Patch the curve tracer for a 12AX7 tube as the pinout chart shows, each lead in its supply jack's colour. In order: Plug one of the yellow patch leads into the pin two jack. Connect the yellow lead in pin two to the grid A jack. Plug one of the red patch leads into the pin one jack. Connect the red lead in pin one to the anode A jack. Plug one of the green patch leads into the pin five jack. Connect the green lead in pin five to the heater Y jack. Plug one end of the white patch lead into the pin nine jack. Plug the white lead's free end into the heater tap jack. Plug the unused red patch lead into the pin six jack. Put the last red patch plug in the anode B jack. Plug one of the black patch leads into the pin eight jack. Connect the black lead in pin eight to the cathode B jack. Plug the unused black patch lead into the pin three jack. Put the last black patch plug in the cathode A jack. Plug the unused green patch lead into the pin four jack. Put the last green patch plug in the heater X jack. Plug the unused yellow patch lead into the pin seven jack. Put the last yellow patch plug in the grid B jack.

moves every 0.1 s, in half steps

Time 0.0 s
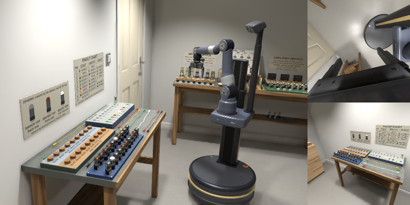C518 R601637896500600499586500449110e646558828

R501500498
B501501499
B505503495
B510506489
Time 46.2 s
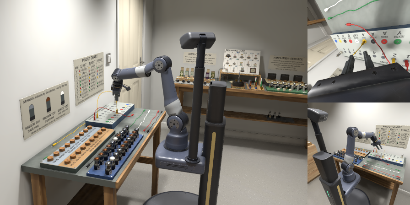C518 R441650755494585553488552415030e516575687

R543486543498474472500
R543486545498474474500
R543488543500476475500
R545486544500474473500
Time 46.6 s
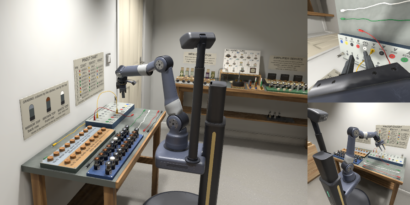C518 R451647764501586551516550415030e518575689

R545486544500474473500
R543490543500474475500
R540498540500474475500
R533510534500474473500
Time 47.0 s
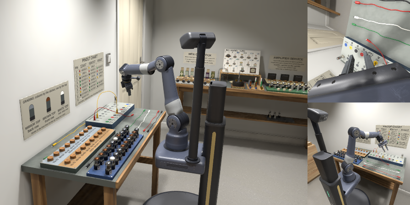C518 R460646773507586551542544421030e519575692

R527524527500474473500
R519540521498476474500
R515554513498474474500
R510562509500474475500
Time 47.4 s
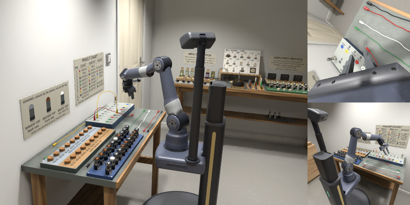C518 R463656777514584552565532431030e516577696

R506564506500474475500
R507566504500474475500
R507566504500474475500
R506564506500474475500
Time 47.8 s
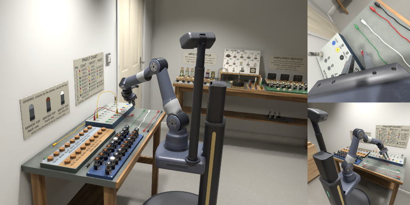C518 R465671779520581555582517445030e510580700

R505564506498474474500
R505558504498478479500
R505550504500480481500
R506538502498484485500
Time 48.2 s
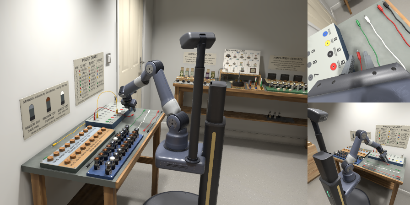C518 R466683780524578558592502460030e504584704

R504528501499488489500
R502514501
hold
R502498501500500500500
hold
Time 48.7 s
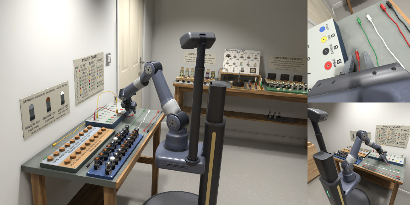C518 R466686780524577559593499463030e502586706

R501500503500500500491
R500508508
R497516516502500501489
R497520516
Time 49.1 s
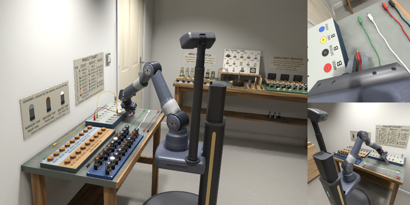C518 R466688783524577559593499463018e501587707

R499520510
R501518504
R502514501
R501508498
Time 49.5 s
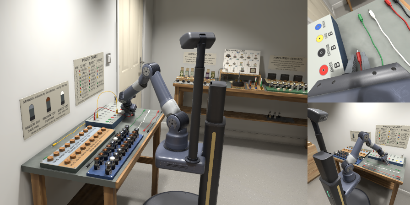C518 R465692784524577559593499463018e499590710

hold
hold
R502498501500500500482
hold
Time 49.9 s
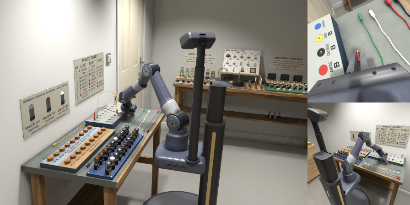C518 R465692784524577559593499463011e499590710

hold
hold
R501500498
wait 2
R500480500494502505500
R502458501488504511500
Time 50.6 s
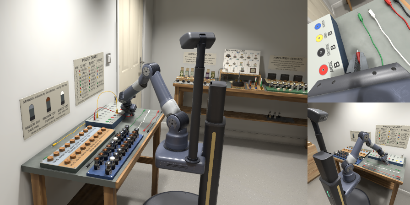C518 R465691784524578558593500463010e500589709

R502438501483506515500
R499432496478508516500
R492440487474510517500
R486454479473510521500
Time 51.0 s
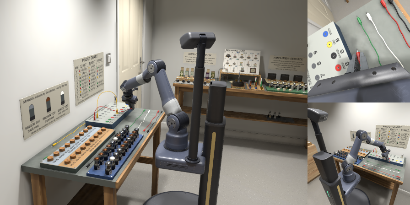C518 R464678782516589544590505457010e508584707

R478472470472512523500
R472486462470512522500
R471494459470510522500
R471492459471510525500
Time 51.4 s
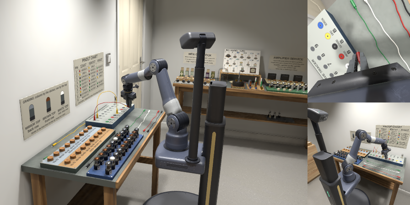C518 R458674775503597522585509448010e511582706

R473492460472512523500
R472494462470512522500
R472494462470510522500
R473494460470510522500
